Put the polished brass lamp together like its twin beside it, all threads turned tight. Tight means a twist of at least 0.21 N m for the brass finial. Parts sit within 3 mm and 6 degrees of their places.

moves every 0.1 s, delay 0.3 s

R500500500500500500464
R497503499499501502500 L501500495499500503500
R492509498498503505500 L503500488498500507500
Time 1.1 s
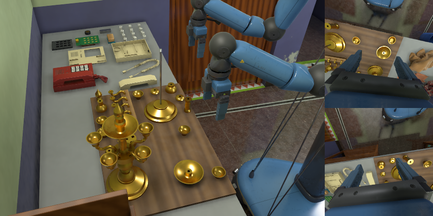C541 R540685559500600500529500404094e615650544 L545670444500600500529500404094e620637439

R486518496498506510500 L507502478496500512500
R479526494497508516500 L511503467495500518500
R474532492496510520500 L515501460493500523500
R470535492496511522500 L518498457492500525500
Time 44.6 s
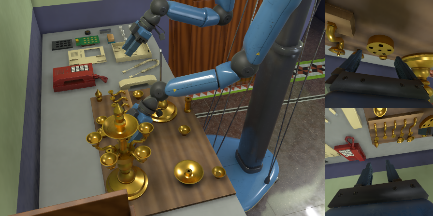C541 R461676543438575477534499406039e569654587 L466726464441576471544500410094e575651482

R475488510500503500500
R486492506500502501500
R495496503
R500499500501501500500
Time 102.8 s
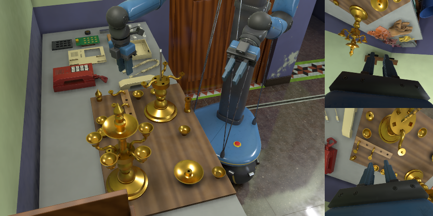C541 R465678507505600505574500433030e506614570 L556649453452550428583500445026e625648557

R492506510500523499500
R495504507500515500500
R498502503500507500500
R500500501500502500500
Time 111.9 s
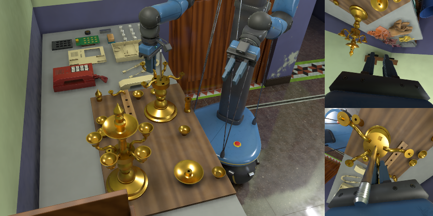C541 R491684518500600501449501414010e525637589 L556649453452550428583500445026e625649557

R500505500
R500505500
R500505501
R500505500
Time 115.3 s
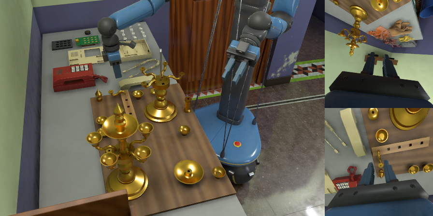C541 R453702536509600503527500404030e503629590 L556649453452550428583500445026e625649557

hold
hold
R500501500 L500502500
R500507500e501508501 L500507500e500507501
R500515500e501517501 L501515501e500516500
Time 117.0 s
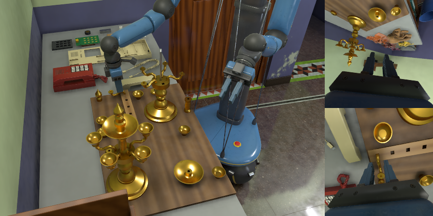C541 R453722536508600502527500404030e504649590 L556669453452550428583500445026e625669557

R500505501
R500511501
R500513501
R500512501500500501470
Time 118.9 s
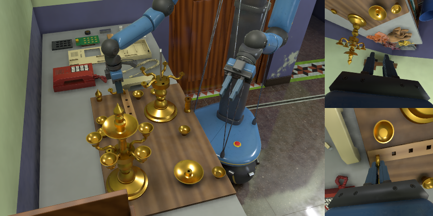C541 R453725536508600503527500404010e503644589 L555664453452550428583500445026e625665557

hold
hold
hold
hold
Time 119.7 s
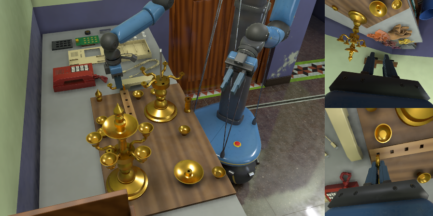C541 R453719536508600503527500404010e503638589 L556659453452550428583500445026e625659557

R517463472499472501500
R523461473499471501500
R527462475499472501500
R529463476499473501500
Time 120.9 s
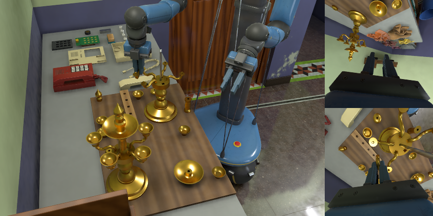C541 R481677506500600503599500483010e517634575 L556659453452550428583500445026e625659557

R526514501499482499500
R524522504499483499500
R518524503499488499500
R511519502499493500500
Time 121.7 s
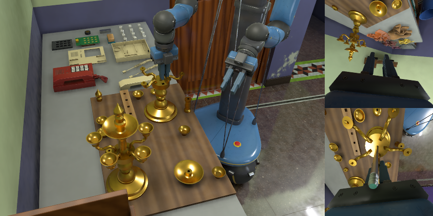C541 R504681502500600499592500539010e528640577 L556659453452550428583500445026e625659557

hold
hold
hold
hold
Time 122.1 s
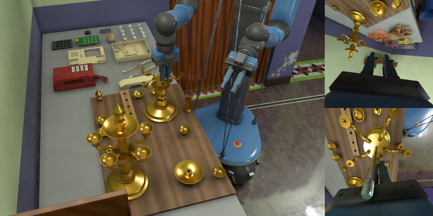C541 R505682502500600499592500540010e528640577 L556659453452550428583500445026e625659557

hold
R500500500
R500503499500499500500
R500504499500499501500
R501505499500499501500
R501505500
R500505501
R500505500
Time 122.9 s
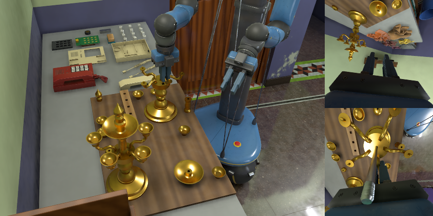C541 R505684502500600499591501541010e528640577 L556659453452550428583500445026e625659557

R500505500
R500505501
R500506501
R500505500
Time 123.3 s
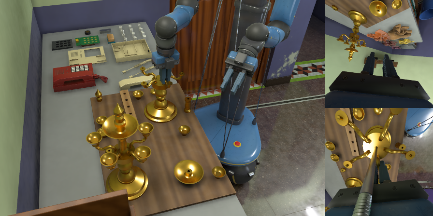C541 R505686502499600499591501542010e529640577 L556659453452550428583500445026e625659557

R500504500
R500502500
hold
hold
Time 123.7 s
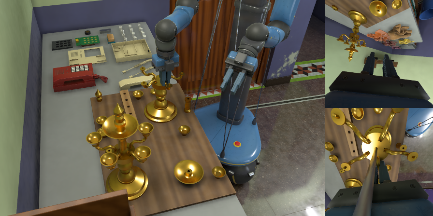C541 R505689502499600499591501542010e529641578 L556659453452550428583500445026e625659557

R500500501500500500516
hold
hold
hold
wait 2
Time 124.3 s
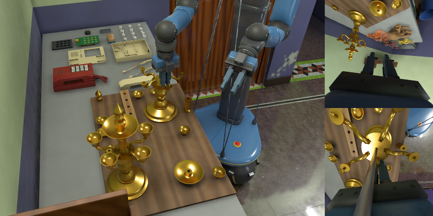C541 R505689502499600499591501542010e529641578 L556659453452550428583500445026e625659557

R501498500
R501490500
R499482499499501500500
R496479497498503499500
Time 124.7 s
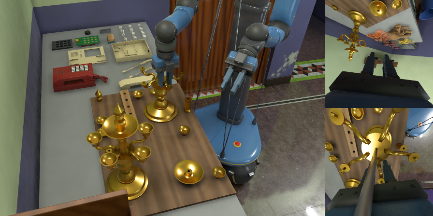C541 R505689502499600499591501542026e529641578 L556659453452550428583500445026e625659557

R492480495496507498500
R483482490491514497500
R475484487486521496500
R469485485483525497500
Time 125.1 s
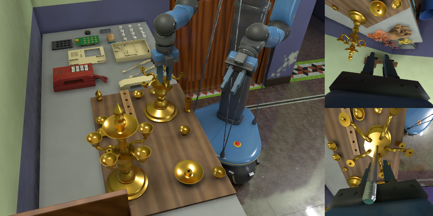C541 R504682501500600497592501538026e528640577 L556659453452550428583500445026e625659557

R466486486482525498500
R467490491484522499500
R468495499486519501500
R466498509486520503500
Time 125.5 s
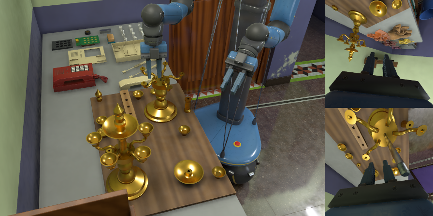C541 R492675495501597475600501507026e523640579 L556659453452550428583500445026e625659557

R462500517484522504500
R461501523484523505500
R463501525485523506500
R471501520488518506500
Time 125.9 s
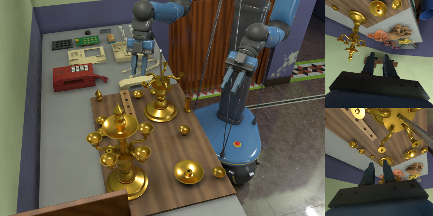C541 R477673496488589456597501475026e521645587 L556659453452550428583500445026e625659557

R481500513492512505500
R491500506
R498500501499502501500
R500500500 L500500500
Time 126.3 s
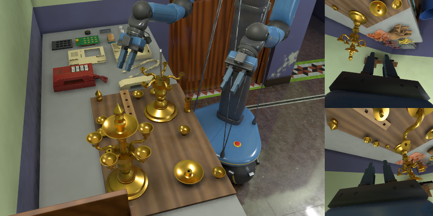C541 R463674505467577445585500448026e524652600 L556659453452550428583500445026e625659557

hold
B500501499
B503504493
B508509482
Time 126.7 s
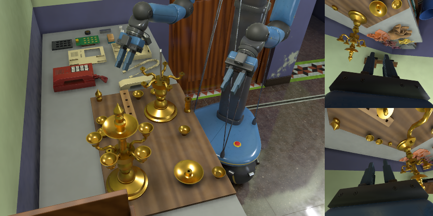C541 R462673506464575445583500445026e525653602 L556659453452550428583500445026e625659557

B514515469
B519520457
B524525448
B528528440
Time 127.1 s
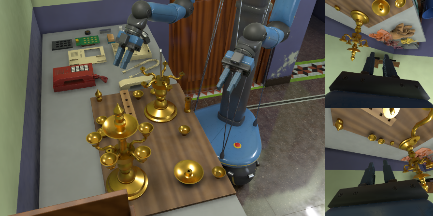C541 R459673509462575446581500442026e526653602 L551658452450550429581500442026e624659554

B531531432
B533533427
B534534424
B534534424
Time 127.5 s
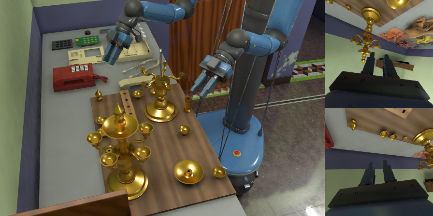C541 R445673518453575454570500429026e527653599 L526659447439550439571500429026e617659538

B533534426
B532533429
B530530434
B527526441
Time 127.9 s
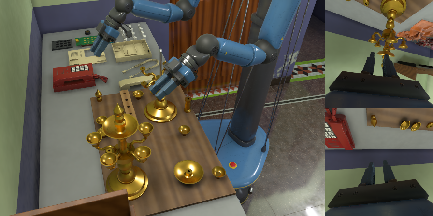C541 R429673536444575466552500415026e527653596 L492659448426550455552500415026e601659515

B522523450
B517519460
B512513471
B507507484
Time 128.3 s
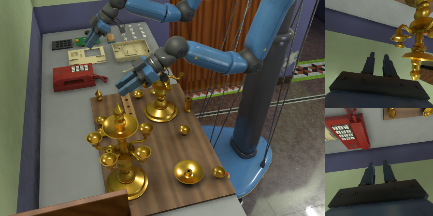C541 R419674552438575477535500406026e527653593 L464659454419550470535500406026e583659499

hold
hold
L499506506500502499540 B500500500
L496515510501505498540
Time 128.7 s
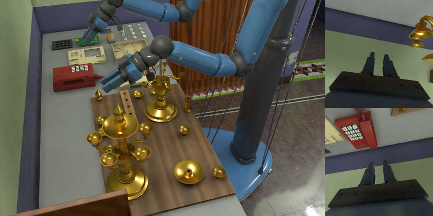C541 R416674560437575482528500404026e527653592 L453659458417550476528500404026e574659493

L491527514501509496540
L488537518501512494540
L488542522501514494540
L488543525501514494539
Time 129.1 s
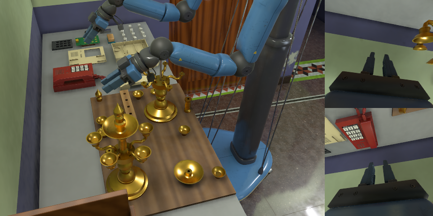C541 R417673560437575482528500404026e527653592 L453663462417552480523500403026e574659493

L489543526500515493500
L489544526500515493500
L488544524500515493500
L488544523499515493500
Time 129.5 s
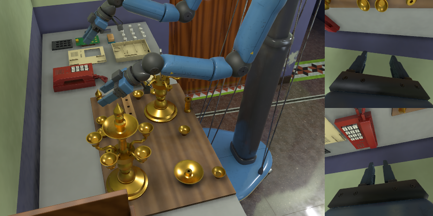C541 R417674560437575482528500404026e527653591 L447680470420559496505500400066e571658492

L489544524499514493500
L489544524498514493500
L490542522498514494500
L492539519498512495500
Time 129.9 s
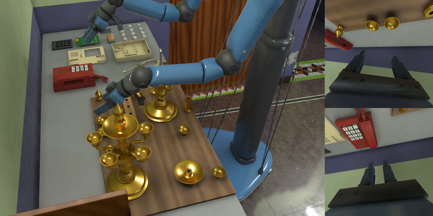C541 R417673560437575482528500404026e527653591 L442699480427567513482500402076e562655491

L496531513499508496500
L498521507499504498500
L500511502
L501503500500500499500
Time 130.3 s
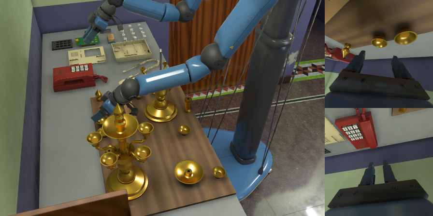C541 R417673560437575482528500404026e527653591 L437720491438574525461499408076e549649490

hold
hold
L500504500
L500508499
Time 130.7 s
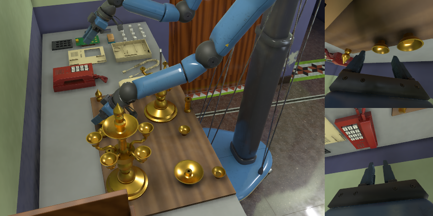C541 R417673560437575482528500404026e527653591 L437724492440575527459500409076e544646489

L500509499
L500509499500500500460
L500506500500500500460
L500503500500500500460
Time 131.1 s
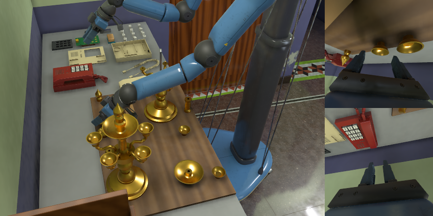C541 R417673560437575482528500404026e527653591 L437726492440576526459500409076e542645489

hold
L500500500500500500460
L500500500500500500460
L500500500500500500490
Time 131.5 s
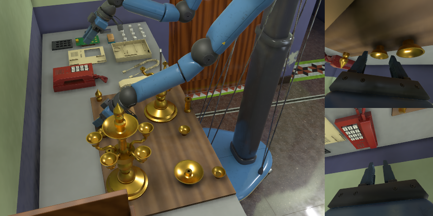C541 R417673560437575482528500404026e527653591 L436729492440576526459500409055e540644488

L500500500500500500490
L500500500500500500490
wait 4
L501493500
L504484500
L511474501
L518466501
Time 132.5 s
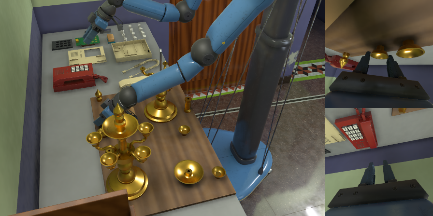C541 R417673560437575482528500404026e527653591 L436729492440576527459500409048e539643488

L525461501
L528458502
L528457503
L528457503
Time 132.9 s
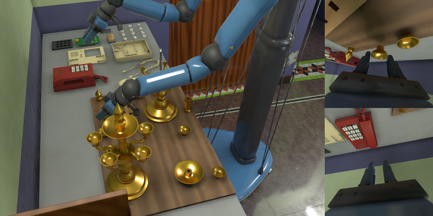C541 R416674560437575482528500404026e527653591 L441718492440576526460500409048e551651490

L528458503
L527458504
L527458505
L528458505
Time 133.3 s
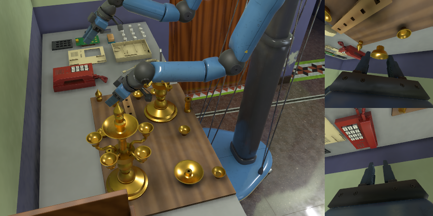C541 R417673560437575482528500404026e527653591 L453700493440576526460500408048e567657493

L530461506
L532466507
L531478508500501500500
L528489508
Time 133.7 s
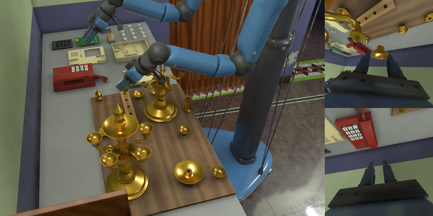C541 R417673560437575482528500404026e527653591 L464684494440576526460500408048e576659495

L521500507
L512506504
L505505502
hold
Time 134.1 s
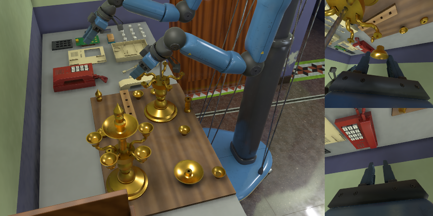C541 R417673560437575482528500404026e527653591 L479671497440576526459499409048e585660496

hold
hold
hold
L500502500501500499500
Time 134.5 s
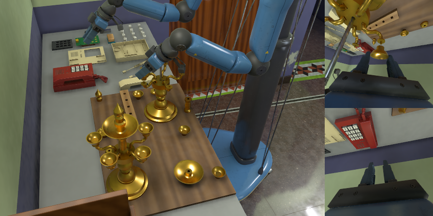C541 R417673560437575482528500404026e527653591 L482673498440576527459500409048e589660497

L499504500502500498500
L499505499502500498500
L500506499
L500506500
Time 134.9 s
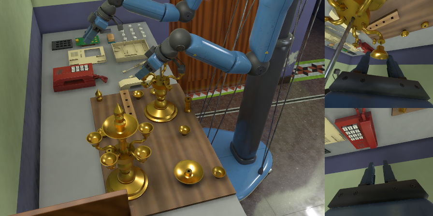C541 R417673560437575482528500404026e527653591 L482673499441576527459501409048e589660497

L501505500
L501505500
L500505500
L500505500
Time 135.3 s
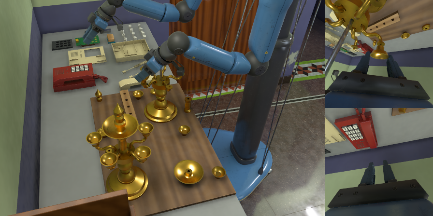C541 R417673560437575482528500404026e527653591 L482676498442576528459503409048e588660497

hold
hold
L500500500500500500516
hold
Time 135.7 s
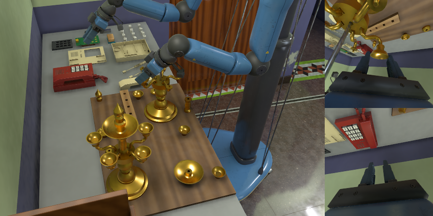C541 R417673560437575482528500404026e527653591 L482678498442576528459503409048e589660497

hold
hold
hold
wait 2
L501494501
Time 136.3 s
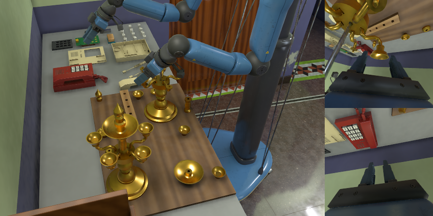C541 R417673560437575482528500404026e527653591 L482678498442576528459503409063e589660497

L501486501
L496484498500499499500
L489488495499497498500
L479495491498495497500
L470503487498492495512
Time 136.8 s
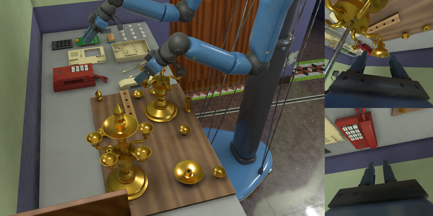C541 R417673560437575482528500404026e527653591 L482676499442576528459503409064e589660497

L467515481497489493500
L469527477497486491500
L472535475497485491500
L475540476497485491500
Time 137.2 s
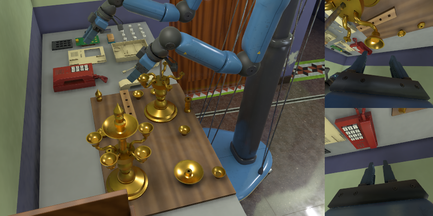C541 R417673560437575482528500404026e527653591 L473673495444580522466503406064e578659495

L476543479497487492500
L476544482498489493500
L476545484499490494500
L476546486499492495500
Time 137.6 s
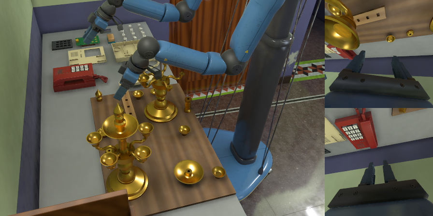C541 R417673560437575482528500404026e527653591 L461688484452588508487502401076e565656493

L477544488499493495500
L479541490500494496500
L484535492500495497500
L491528495499497498500
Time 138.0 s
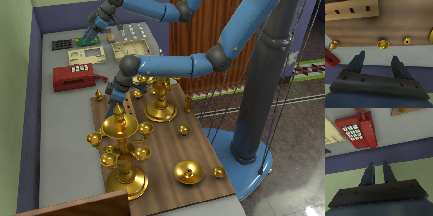C541 R417673560437575482528500404026e527653591 L451705478460592500501501400076e552651491

L496518498
L499508499500499500500
hold
hold
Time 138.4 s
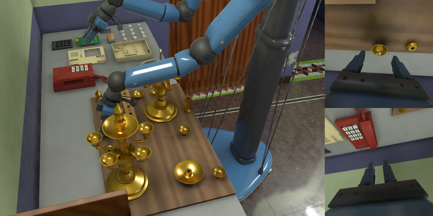C541 R416674560437575482528500404026e527653591 L442723474466594496510500400076e537642488

hold
L501504501
L501508501
L500509500
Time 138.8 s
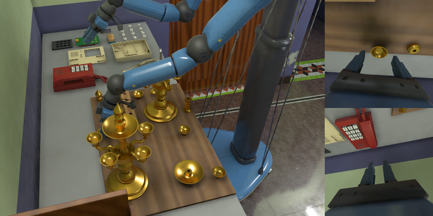C541 R417673560437575482528500404026e527653591 L442725473466594496510500401076e535640488

L500508500500500500460
L501506500500500500460
L501504500500500500460
hold
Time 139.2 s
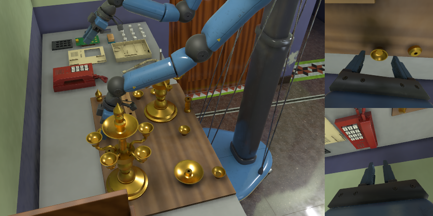C541 R417673560437575482528500404026e527653591 L442728474466594496510500401076e534639488

L500499500500500500460
L500499500500500500460
L500500500500500500490
L500500500500500500490
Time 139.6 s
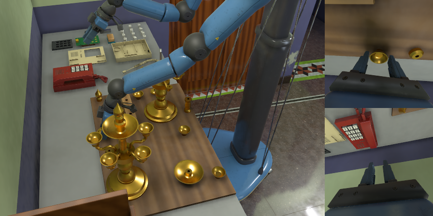C541 R417673560437575482528500404026e527653591 L442730474466594496510500401048e532638488

L500499500500500500490
hold
hold
hold
L501492501
